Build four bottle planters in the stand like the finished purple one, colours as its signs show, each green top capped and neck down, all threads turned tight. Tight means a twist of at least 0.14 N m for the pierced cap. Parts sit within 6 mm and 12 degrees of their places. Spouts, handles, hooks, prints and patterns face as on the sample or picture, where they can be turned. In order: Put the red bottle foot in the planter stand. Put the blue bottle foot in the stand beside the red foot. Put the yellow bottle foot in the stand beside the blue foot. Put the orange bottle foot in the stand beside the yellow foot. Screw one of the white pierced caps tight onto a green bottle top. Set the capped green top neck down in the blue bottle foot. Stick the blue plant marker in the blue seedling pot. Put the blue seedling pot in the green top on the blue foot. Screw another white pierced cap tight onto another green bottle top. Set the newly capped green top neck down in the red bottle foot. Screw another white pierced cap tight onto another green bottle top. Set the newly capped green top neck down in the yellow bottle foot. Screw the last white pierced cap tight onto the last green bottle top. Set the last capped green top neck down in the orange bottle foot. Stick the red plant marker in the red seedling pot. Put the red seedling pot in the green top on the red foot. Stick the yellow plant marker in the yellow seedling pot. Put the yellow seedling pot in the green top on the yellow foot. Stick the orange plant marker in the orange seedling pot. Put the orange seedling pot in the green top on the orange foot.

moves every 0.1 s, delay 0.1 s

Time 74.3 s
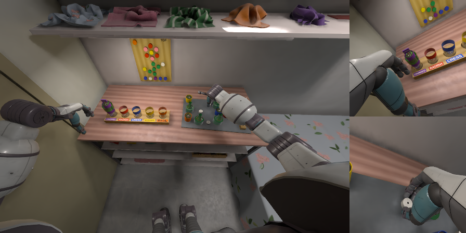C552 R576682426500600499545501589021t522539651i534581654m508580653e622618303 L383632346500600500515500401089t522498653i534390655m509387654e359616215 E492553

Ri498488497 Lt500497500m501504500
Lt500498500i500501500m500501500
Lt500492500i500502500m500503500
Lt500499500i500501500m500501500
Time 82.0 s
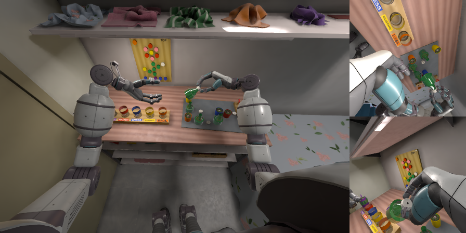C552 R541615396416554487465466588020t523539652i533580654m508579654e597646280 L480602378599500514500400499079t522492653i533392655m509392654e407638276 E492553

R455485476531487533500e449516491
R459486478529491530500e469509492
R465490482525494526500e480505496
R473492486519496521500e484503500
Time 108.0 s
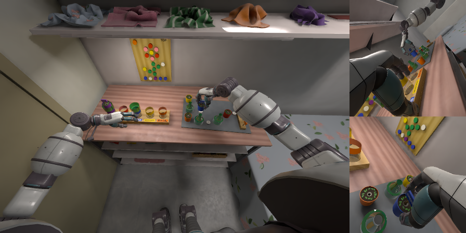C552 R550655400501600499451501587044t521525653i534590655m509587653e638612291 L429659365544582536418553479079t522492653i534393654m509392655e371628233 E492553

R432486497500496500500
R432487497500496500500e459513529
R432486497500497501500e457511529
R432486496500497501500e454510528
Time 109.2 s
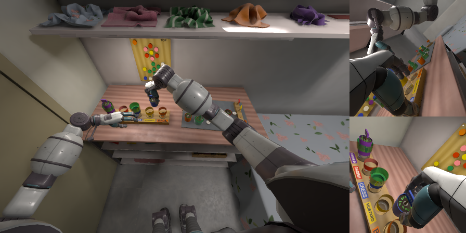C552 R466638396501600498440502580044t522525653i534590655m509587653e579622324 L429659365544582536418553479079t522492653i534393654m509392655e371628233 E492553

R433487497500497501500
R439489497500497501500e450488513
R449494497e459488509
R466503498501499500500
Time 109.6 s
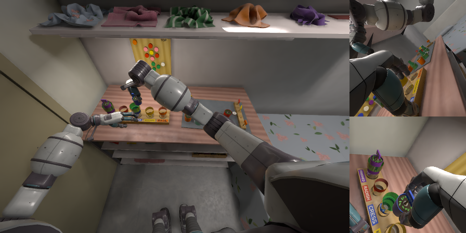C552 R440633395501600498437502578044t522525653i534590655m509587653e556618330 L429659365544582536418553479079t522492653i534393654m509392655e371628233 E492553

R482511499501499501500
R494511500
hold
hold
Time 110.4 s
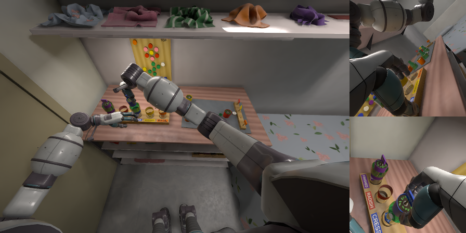C552 R432637395500600499436501577044t522525653i534590655m509587653e548617330 L429659365544582536418553479079t522492653i534393654m509392655e371628233 E492553

R504511501t500504499i499496499
R503517501t500503500m500502501
R502519500t501502500i500497500
R500519500t501502500
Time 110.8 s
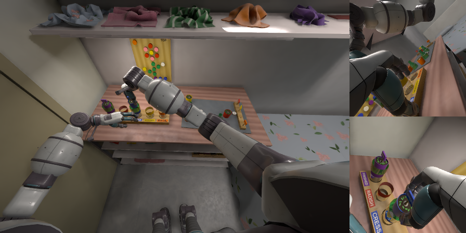C552 R433642395500600499436501577045t521524653i533590655m509588654e549619329 L429659365544582536418553479079t522492653i534393654m509392655e371628233 E492553

R500517500t501502500m500501500
R500513500
R501510500
R500505500t500502500
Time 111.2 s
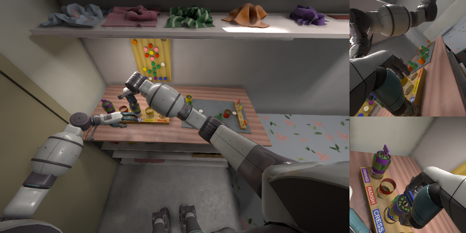C552 R433648395500600499436501577046t521523653i534590655m509590654e550621327 L429659365544582536418553479079t522492653i534393654m509392655e371628233 E492553

R500502500i500498499
R500500500500500499500
hold
R500500500m500501500
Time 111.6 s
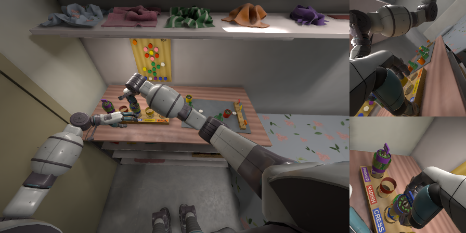C552 R433649395501600499436501577047t521523654i534590654m509590654e550622326 L429659365544582536418553479079t522492653i534393654m509392655e371628233 E492553

hold
Rt500501500
Ri500499500
R500499500t500499500i500501500m500499500
Rm500501500
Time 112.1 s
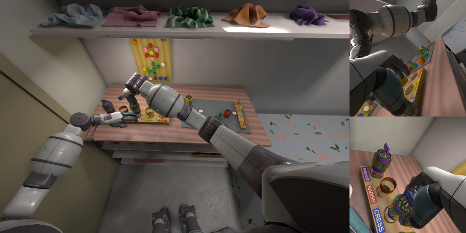C552 R433649395501600499436501577048t521522654i534590654m509591654e550622326 L429659365544582536418553479079t522492653i534393654m509392655e371628233 E492553

R500498500t500499500i500501500
R500493500t500499500i500501500m500502500
R500487500t500497500i500503500m500503500
R509482499500502500500t500494500i500506500m500507500
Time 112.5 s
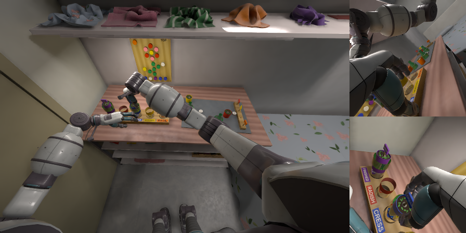C552 R434647395501600499436501577050t521521654i534592655m509592654e550621327 L429659365545582536418553479079t522492653i534393654m509392655e371628233 E492553

R522480497500505500500i500507500m500507500
R541488495500509500500
R556498494499512500500t500499500m500503500e542512490
R565508493499514500500i499501500m500501500e549514484
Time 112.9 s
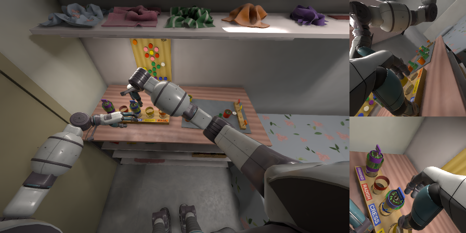C552 R445641394500600500443501582063t521516654i534599655m509599654e556622327 L429659365545582536418554479079t522492653i534393654m509392655e371628233 E492553

R566510493500514500500e550514481
R565510493500514499500e548512478
R565512492499515499500e546511477
R565510493499515499500
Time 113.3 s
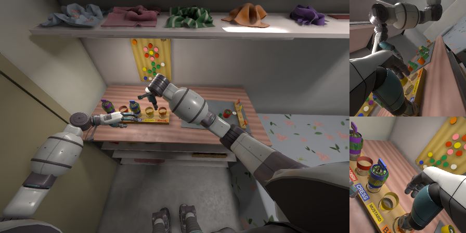C552 R471645390500600499461500592063t521516654i533599654m509600654e576628319 L429659365545582536418554479079t522492653i534393654m509392655e371628233 E492553

R566511493499515499500
R566511493500514499500 L500500500
R566511492500514499500
R566511492500515499500e545499472
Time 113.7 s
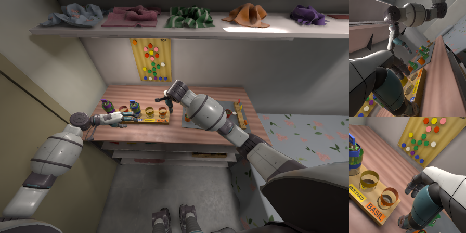C552 R498648387500600499480501598063t521516654i533599654m509600654e595631308 L429659365545582536418554479079t522492653i534393654m509392655e371628233 E492553

R565511493499515499500
R565511493499515499500
R565511493500514499500
R565510492500514499500e541491468
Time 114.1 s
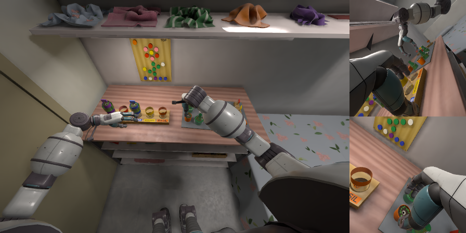C552 R525653384500600499502501600063t521516654i533599654m509600654e612630296 L429659365545582536418554479079t522492653i534393654m509392655e371628233 E492553

R565510493500514500500e540488469
R565511493500515500500e537487469
R564513492499514499500
R555517494500512499500
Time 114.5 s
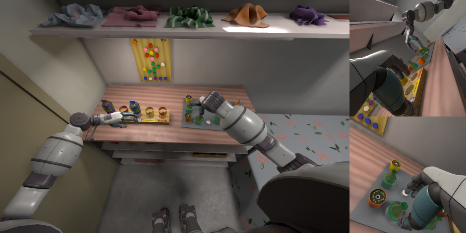C552 R551657382500600499522501598063t521516654i533599654m509600654e629626282 L429659365545582536418554479079t522492653i534393654m509392655e371628233 E492553

R543523495500510499500
R525528497500506499500
R510525499
R501517500
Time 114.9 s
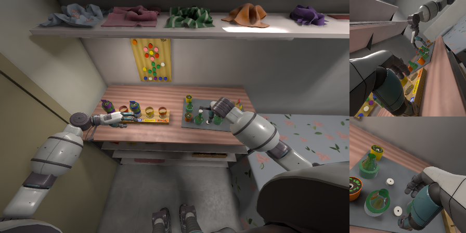C552 R567666380500600499533501594063t521516654i533599654m509600654e637624272 L429659365545582536418553479079t522492653i534393654m509392655e371628233 E492553

R499507500
hold
hold
R500508500t500502500i500499500m500499500
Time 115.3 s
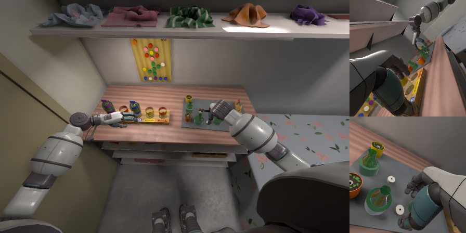C552 R567669380501600499533500594063t521516654i533599654m509600654e637625271 L429659365544582536418553479079t522492653i534393654m509392655e371628233 E492553

R500517499t500505500i500496500m500496500e499502497
R500525499t500508500i500492500m500492500e498504495
R501525500t500510500i500490500m500490500e497505495
R500521500t500501499i501500500m500499500
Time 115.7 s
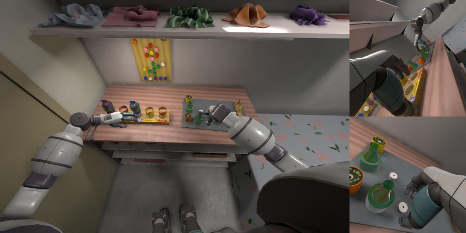C552 R567676380501600499533501594052t521521654i533594655m509594654e636626269 L429659365544582536418553479079t522492653i534393654m509392655e371628233 E492553

R500515500t500501499i501500500m500501500
Rt500501500i500498500m500498500
R500503499t500504500i500495500m500495500
Ri500495500
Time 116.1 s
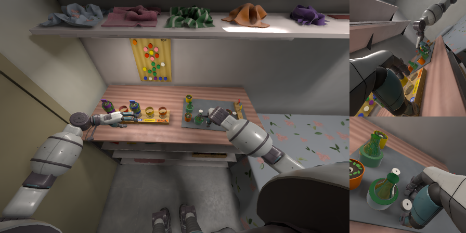C552 R567681380501600499533500594047t521524653i534591655m509591654e635627268 L429659365544582536418553479079t522492653i534393654m509392655e371628233 E492553

Rt500501500i500499500m501500500
Rt500502500m500501500
Rt500504500i500499500m500499500
Rt501511498i499495499m499495499
Rt502520496i499491498m499491497
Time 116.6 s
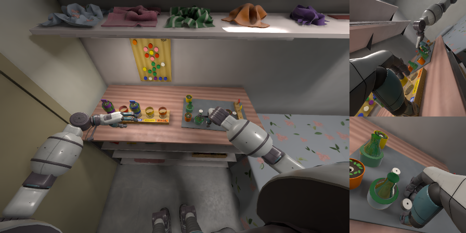C552 R567681379500600499533501594043t521526653i534588655m509589654e635627268 L429659365545582536418553479079t522492653i534393654m509392655e371628233 E492553

Rt502525494i499488498m499488497
Rt502519495i499490498m500490497
Ri499489498
R499499500t502516496i499488497m500492498 L500499500499499500500
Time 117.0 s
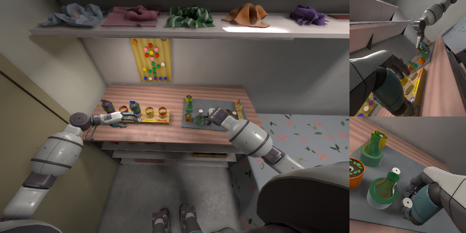C552 R567681379501600499533500594022t522539651i534583654m508581652e635627268 L429659365544582536418553479079t522492653i534393654m509392655e371628233 E492553

R499492500 L502496501497494498500
R500483500t502518495i498488497m500492498 L504491502495487497500
R501470501t502519494i498487497m500492498 L506486502492479495500
R500461500 L507482502491474493500
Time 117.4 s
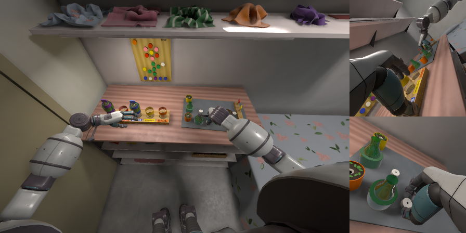C552 R567678379501600499533500594021t522539652i534581654m509579653e635627268 L430658365543583536422554470079t522492653i534393654m509392655e370628230 E492553

R499455500500498500500e509486513 L508482502491473491500
R499457500499496500500e511483513 L508483503492474492500
R499458501499495500500e511483513 L508483503493475492500e506506483
R496468502499487500500 L508482503493475491500e525523482
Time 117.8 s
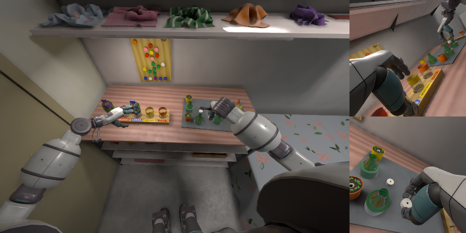C552 R567661380501600500530500595021t522539652i534581654m509579653e639622273 L433651367538584539444555438079t522492653i534393654m509392655e366625223 E492553

R492482501499477500500 L509484502493475491500e543539483
R491488503500470500500 L508481503493475491500e551542489
R489495503500464501500 L506479501491473486500e563545491
R487500504500459501500 L504475499489471479500
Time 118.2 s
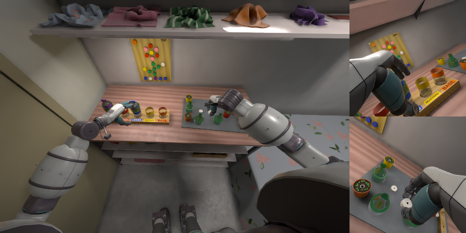C552 R564652380502600499503501600021t522539652i534581654m509579653e646613276 L436644368535583543476552418079t522492653i534393654m509392655e380637217 E492553

R486503504500457501500 L499473495487474472500
R485506503499457502500 L494477489486482466500
R485504504499457502500 L490478486486488463500
R485504505500457501500t503520494m500492497 L489479484485492461500
